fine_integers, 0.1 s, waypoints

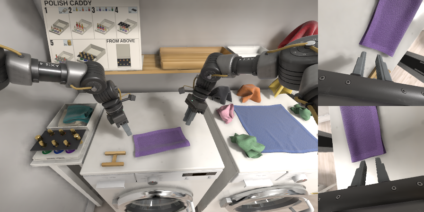R 561 -162 80, -28 34 -90, 96 16 -23, 22. L 522 116 72, -16 -28 -95, -90 -36 26, 24. Base. Head -3 41. Camera 135 -4 557, 75 -4 -66, -5 -100 0
56145,-16156,8032,-17882,-20134,-1008,2238,52188,11582,7170,23527,-15432,363,2359,0,0,0,-520,7205

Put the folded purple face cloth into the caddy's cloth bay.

55788,-16752,8878,-18019,-19393,-2234,2239,51913,11185,7363,24952,-13714,757,2359,3,0,0,-359,7092
